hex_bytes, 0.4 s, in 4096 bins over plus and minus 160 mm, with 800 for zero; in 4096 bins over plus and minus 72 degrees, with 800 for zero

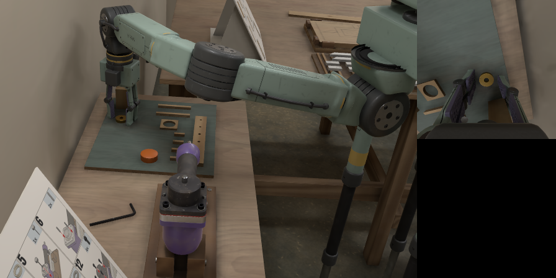R -184 638 1141, 0 100 0, -94 0 33, 46. Camera 666, 3 52 85, 100 -6 0

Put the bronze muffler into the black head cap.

8017FF805800800800D4B
